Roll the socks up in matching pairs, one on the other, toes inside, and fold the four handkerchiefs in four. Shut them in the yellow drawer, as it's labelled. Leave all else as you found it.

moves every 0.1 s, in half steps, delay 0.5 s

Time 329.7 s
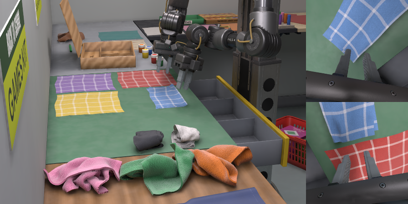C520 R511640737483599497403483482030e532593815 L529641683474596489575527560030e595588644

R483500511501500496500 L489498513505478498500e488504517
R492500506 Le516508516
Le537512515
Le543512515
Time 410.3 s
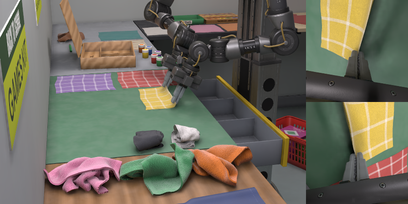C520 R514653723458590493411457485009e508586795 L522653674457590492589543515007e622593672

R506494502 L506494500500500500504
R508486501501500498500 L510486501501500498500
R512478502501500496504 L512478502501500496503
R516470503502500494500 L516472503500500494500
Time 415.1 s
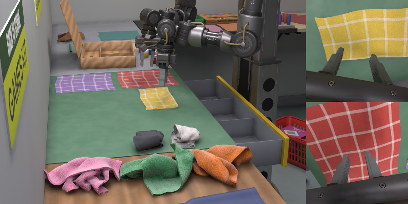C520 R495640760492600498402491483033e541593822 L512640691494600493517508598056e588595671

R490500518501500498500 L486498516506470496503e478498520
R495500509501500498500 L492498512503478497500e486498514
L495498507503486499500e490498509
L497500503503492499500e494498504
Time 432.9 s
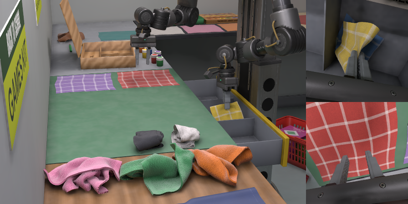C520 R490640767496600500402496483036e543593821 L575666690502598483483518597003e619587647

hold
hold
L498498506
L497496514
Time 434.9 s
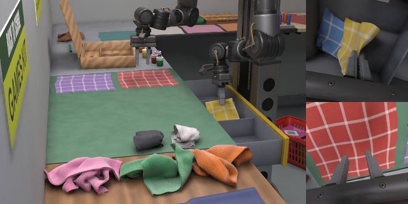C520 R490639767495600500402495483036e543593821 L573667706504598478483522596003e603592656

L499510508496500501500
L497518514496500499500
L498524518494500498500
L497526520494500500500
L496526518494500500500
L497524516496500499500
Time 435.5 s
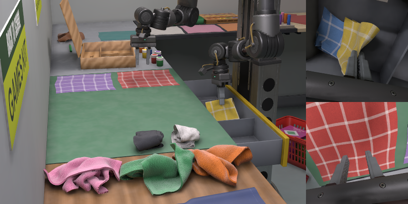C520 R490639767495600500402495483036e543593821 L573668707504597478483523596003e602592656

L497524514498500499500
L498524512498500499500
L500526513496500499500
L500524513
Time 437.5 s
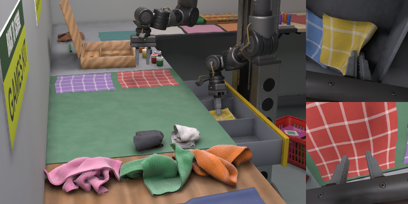C520 R490639767495600500402495483036e543593821 L571682716505595470483531594003e602595676

L499498497500500500508
L501496498
L501496498
L501492498
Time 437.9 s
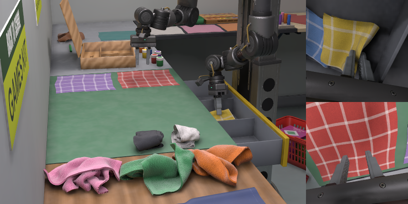C520 R490639767495600500402495483036e543593821 L571682715505595469483531594016e602595676

L500488500502500501500
L501482503
L499478502504500499500
L499474504
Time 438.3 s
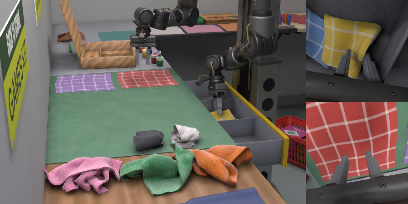C520 R490639767495600500402495483036e543593821 L571682715505595469483531594026e602595675

L499474502504500501500
L499474502504500501500
L499474502506500500500
L499476502506500500500
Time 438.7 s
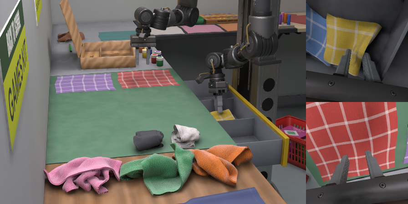C520 R490639767495600500402495483036e543593821 L571679715505595470483530594026e601595673

L503478499506500500500
L504482495506500502500
L505484491508500503503
L507484487510500501500
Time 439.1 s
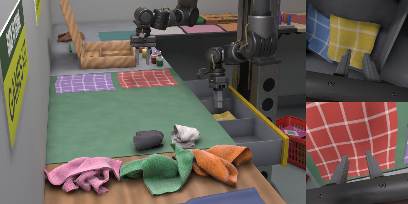C520 R490639767495600500402495483036e543593821 L571673715504596474483527595026e600595669

L508484484512500502500
L512484479514500503500
L512486479514500503500
L511488481512500502500
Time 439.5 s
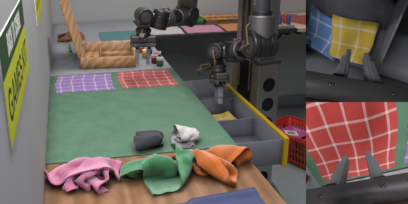C520 R490639767495600500402496483036e543593821 L572669715503598479483521596026e600594663

L508492484508500501500
L506494489506500502500
L503496492
hold
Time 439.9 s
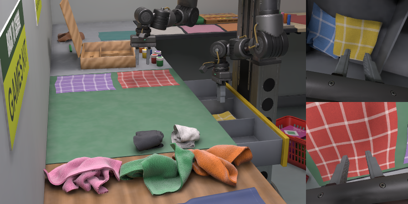C520 R490639767496600500402496483036e543593821 L574665711502599488483512598029e610592657

hold
hold
L497492497500500500503
L494482494502502501500
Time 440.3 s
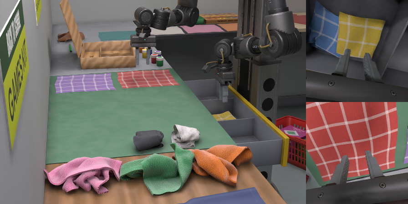C520 R490639767495600500402495483036e543593821 L575664709501600493483507598029e617590656

L488470487503504503500
L483458481502506505500e461492454
L479448476504508508500e445486440
L475444474504508508500e444480436
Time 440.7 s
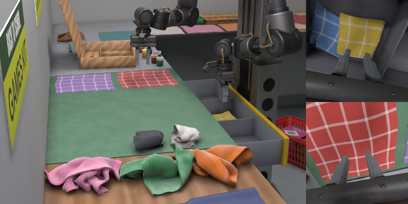C520 R490639767495600500402496483036e543593821 L575664708501600493483507598029e617590655

L473444475503510510500e453476441
L468448478503510510503e465476449
R501500504 L469458480505510510500e485482465
R499500508 L467468486505512510500
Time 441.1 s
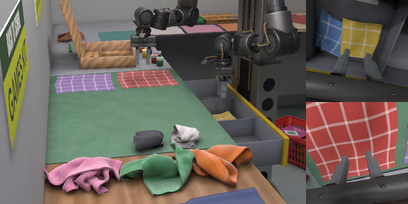C520 R490639767495600500402495483036e543593821 L571655705497600495487505599032e610588646

R499498515 L461480490502516507500
R497500520 L455490497499520502500
R497500527 L448494498497526497500
R496500530e513498511 L441494500495532496500
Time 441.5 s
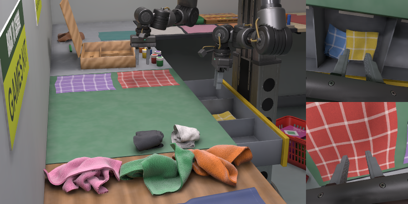C520 R490640767495600500402496483036e543593821 L566646700491600497492502600032e603584637

R496500535e515498512 L430494501495536496500
R494502534499498502500e516498510 L427496502497538497500
R496502528 L436496501497532497500
R496500522500500500500 L451498502496526499500
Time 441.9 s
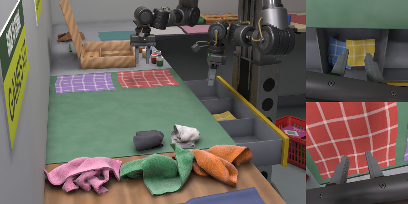C520 R490639770495600500402495483036e544593822 L558642698487599500505500600035e605585637

R498500518 L458498500496524499500
R498500518500500500500 L461498501496522499500
R498500516 L461498503496522499500
R498500516 L459498502496522499500
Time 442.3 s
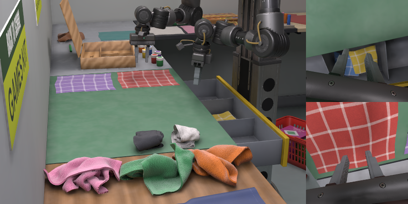C520 R489640777495600499402495482036e548593824 L544641699490600501529502596035e605590649

R499500515 L461498503499522497500
R498500516 L456496504499522497500
R498500518 L447496505496528499500
R497500520 L435496504494534498500
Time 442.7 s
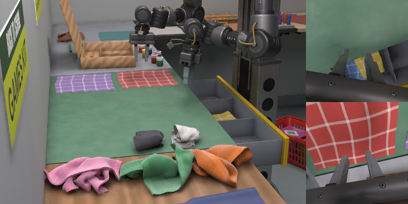C520 R488640781495600499402495483036e550593824 L536640699492600500544504590035e600592656

R497500516 L435498504497536497500
R498500512 L437498505497534497500
L447498505497530497500
L456498504496524499500
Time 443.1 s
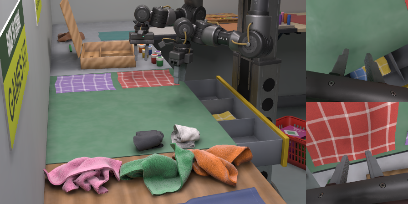C520 R488640784495600499402495482036e552593825 L527640700493600500558504581035e595594662

L470498502498516499500
L480498502500510500500
L491500501500504500500
R500500500
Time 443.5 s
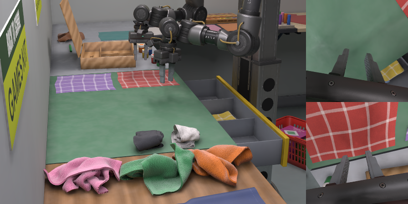C520 R487640787495600499402495483036e553593825 L514640700495600498576505564035e585594670

hold
hold
hold
R499500497 B500500499
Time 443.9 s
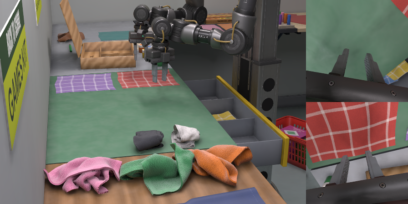C520 R487640787495600499402495483036e553593825 L508639701496600498583504556035e580593675

L499500502500502500500 B500500497
R498500495500498500500 L499500504 B500500495
R498500495 L498498506 B500500493
R496500492500498500500 L496498505500502500500 B500500491
R497500490500498500500 L496500505 B499500488
R494500485500496500500 L496500507500502500500 B499500486
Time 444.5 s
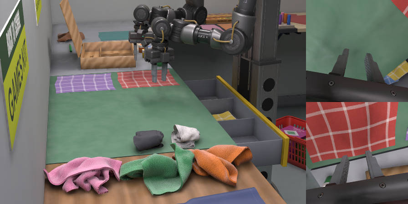C520 R487640787495600499402495483036e553593825 L508639701496600497583505555035e579593675

R493500483500494500500 L498500508 B499500485
R491500481500494500500 L498500506500502500500 B500500484
R490500476500494500500 L499500504 B500500482
R489500474500494500500 L497500503500502500500 B499500481
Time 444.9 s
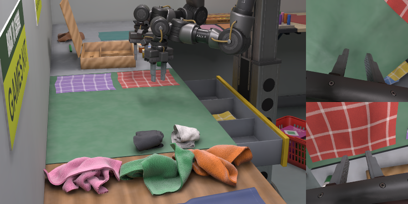C520 R487640788495600499402495483036e554593825 L507639704496600498585505553035e577593675

R487498472498492499500 L497500503 B499500480
R489498470498492500500 L499498504 B499500478
R487500468500492502500 L499498504 B499500477
R484500468500492502500 L499500504500502500500 B499500478
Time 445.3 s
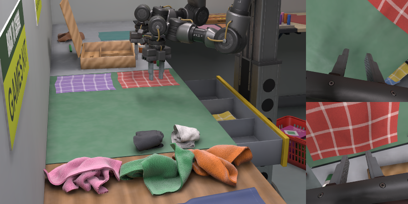C520 R488640789495600499401495484036e555593825 L504639709496600498588505548035e574593677

R485500464500490500500 B500500477
R484498463500490500500 B500500476
R483500465500490500500 B499500476
R485500464500490500500 B499500477
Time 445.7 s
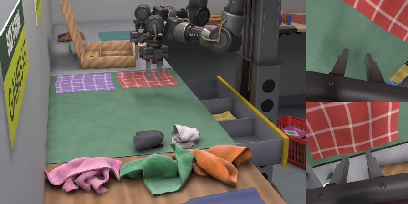C520 R489640790495600499401495486036e557594824 L502639715496600498591505541035e569593679

R485500462500490500500 B499500477
R484500462500490500500 B499500477
R483498464498490500500 B499500478
R484498465500490500500 L500500498 B500500479
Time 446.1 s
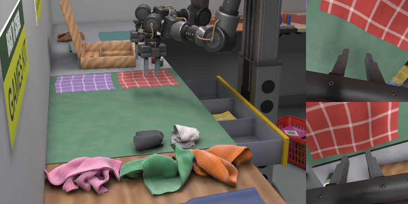C520 R489640791495600499401495486036e558594824 L500639722496600498594505534035e564593681

R486500465500490500500 B500500480
R487500466500490500500 L500500496500498500500 B499500481
R487500468500490500500 L500500496 B499500483
R488498470500492500500 L502500496 B499500484
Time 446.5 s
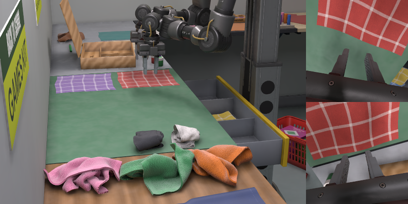C520 R489640791495600499401495486036e559595822 L499639730496600499596505526035e559593684

R488500472500494500500 L502500496 B500500486
R490500474498494500500 L500500494500498500500 B500500487
R489500476498492500500 L500500494 B500500489
R491500480500494500500 L500500494500498500500 B499500491
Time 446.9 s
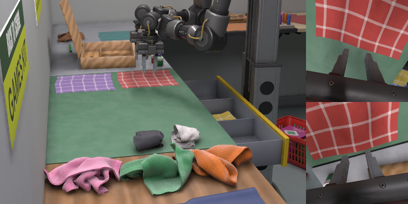C520 R488640790495600499401495485036e560595821 L498639734496600499598505521035e556593685

R493498482500496502500 L502500494 B499500493
R495498486500496502500 L502498494500498500500 B500500495
R495500488500496500500 L502498494
R495502490 L500500494500498500500
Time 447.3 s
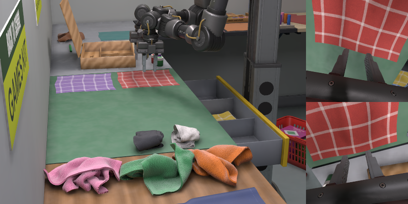C520 R488640789495600499401495485036e560594819 L498639738495600499598505518035e554593686

R498500492 L500502494500498500500
R500500494500498500500
R500498498 L502500498
R500500500
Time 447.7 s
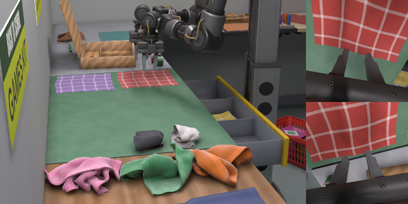C520 R488639788494600499402494483036e560594817 L498639739495600499598505517035e553593686

hold
hold
hold
hold
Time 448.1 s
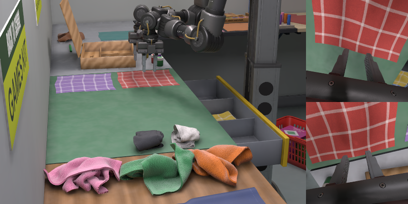C520 R487640786495600499402495482036e559594816 L498639738496600499598505518035e553593685

R502506502 L500506502
R504514502500500498500 L500514502500500498500
R508524504502502496500 L500526504
R510532505502502496500 L498534506502500496500
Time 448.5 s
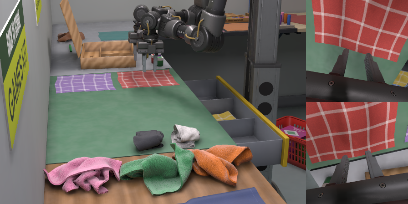C520 R487640786495600499402495481036e559594816 L498639737495600499598505518035e553593685

R510538507502502496500 L498538506502502496500
R510538505500500496500 L498538504502502496500
R508534505500500496500 L498536504
R506530502 L498530504500500498500
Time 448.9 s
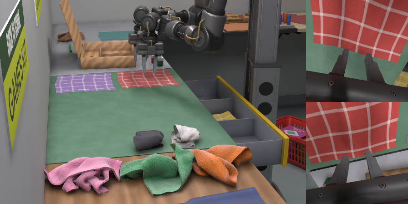C520 R488642787496600499402496482036e560594815 L498642738496600499598504518035e555593687

R502522502502502498500 L498522502
R502516500 L500516500
R500512500 L500512500
R500512500 L500510500
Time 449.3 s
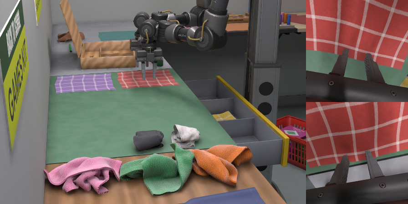C520 R489649788499600499402499482036e562595813 L498649739499600500599501517035e557594692

R500508500 L500508500
R500504500
R500502500
L500502498
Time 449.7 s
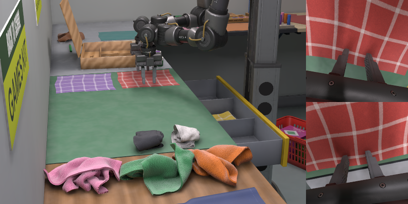C520 R490653788500600500401500483036e562595811 L497654739500600500599500517035e559594695

hold
hold
R500502500500500500496 L500502500500500500497
hold
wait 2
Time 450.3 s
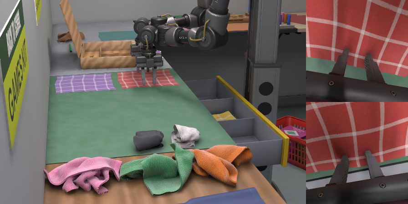C520 R490655788500600500401500483036e562595810 L497655739500600500599500517035e559594696

R500502500500500500496 L500502500500500500496
hold
R500502500500500500496 L500502500500500500496
hold
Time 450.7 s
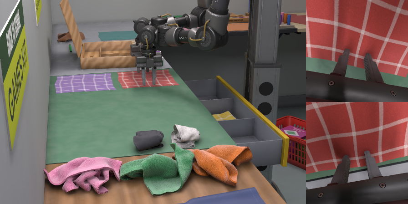C520 R490655788500600500401500483032e562595810 L497655739500600500599500517032e559594696

R500502500500500500496 L500502500500500500496
hold
R500502500500500500496 L500502498500500500496
hold
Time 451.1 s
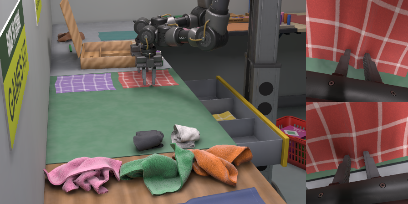C520 R490655788500600500401500483024e563595810 L497655739500600500599500517024e559594696

R500502500500500500496 L500502500500500500496
hold
R500502502500500500494 L500502500500500500494
R500502502500500500494 L500502500500500500494
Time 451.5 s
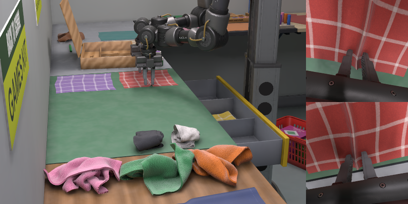C520 R490655788500600500401500483016e563595810 L497655739500600500599500517016e559594696

R498502500500500500495 L500502500500500500495
R498502500
hold
hold
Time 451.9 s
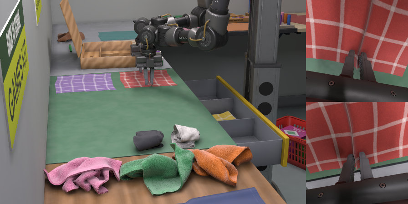C520 R490655788500600500401500483006e563595810 L497655739500600500599500517006e559594696

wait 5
Re494498492
hold
Re485498491
hold
Re483498489
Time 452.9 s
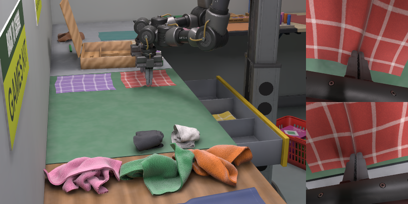C520 R490655788500600500401500483002e562595810 L497655739500600500599500517002e559594696

R500496500 L500496498
R500490500500500500500 L500490498
R498482500 L498480498
R498472498498500502500 L498472498500500502500
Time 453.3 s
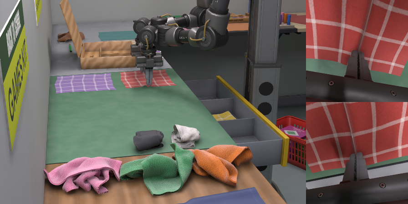C520 R490655788500600500401500483002e560594809 L497655739500600500599500517002e559594696

R498464496 L498466496
R498462496500500502500 L498462496498500502500
R498462496500500502500 L498462494498500504500
R498462494498500504500 L498462494
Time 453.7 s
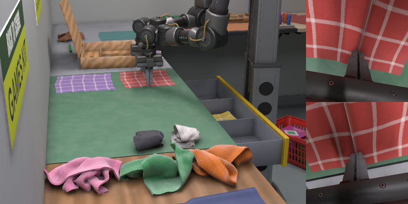C520 R490654788500600500401500483002e559594809 L497654739500600500599500517002e559594695

R495460490498500504500 L497462490500500502500
R495458486500500504500 L495460486500500504500
R493456478500500504500 L493456476498500506500
R492454470498500506500 L492452468498500506500e473494456
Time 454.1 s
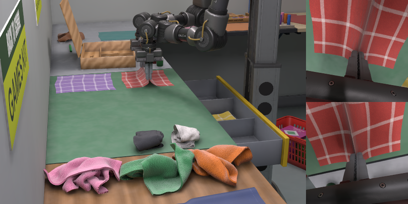C520 R490647787498600500401498483002e556594815 L497647738498600500599502517002e557594691

R492454462498500506500 L492452462498500506500
R491454458498500506500 L491454458498500506500
R491456454498500506500 L491458454498500506500
R493462452498500506500e462488494 L493464452498500506500
